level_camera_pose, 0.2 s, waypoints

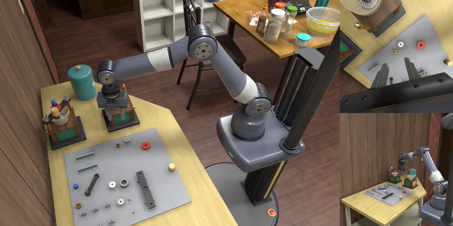R -224 795 762, -1 100 -1, 100 1 2, 41. Base. Camera 977, 0 71 70, 100 1 0
R444699440499600499600501502041 B500500500

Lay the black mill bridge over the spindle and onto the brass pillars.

R450704428499600499600501509041
